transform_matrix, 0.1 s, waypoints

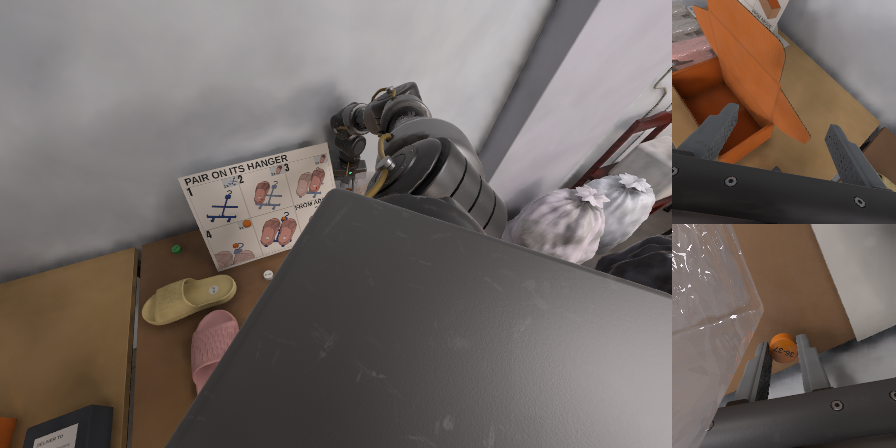R 330 -733 843, 0 0 -100, 87 49 0, 27. L 642 216 1155, 82 -5 -58, -6 -100 0, 91. Base. Head -66 53. Camera 81 -68 1578, 25 -55 -80, -91 -41 0
right matrix: -0.487 0.873 -0.002 0.330 0.873 0.487 -0.004 -0.733 -0.003 -0.004 -1.000 0.843; gripper: 0.027
left matrix: 0.575 -0.060 0.816 0.642 -0.034 -0.998 -0.049 0.216 0.818 0.000 -0.576 1.155; gripper: 0.091
base: 0.000 0.000 0.000
head: -1.149 0.925

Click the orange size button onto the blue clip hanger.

right matrix: -0.487 0.873 -0.002 0.329 0.873 0.487 -0.001 -0.733 0.000 -0.002 -1.000 0.925; gripper: 0.014
left matrix: 0.576 -0.061 0.815 0.642 -0.033 -0.998 -0.052 0.216 0.817 0.003 -0.577 1.155
head: -1.146 0.925
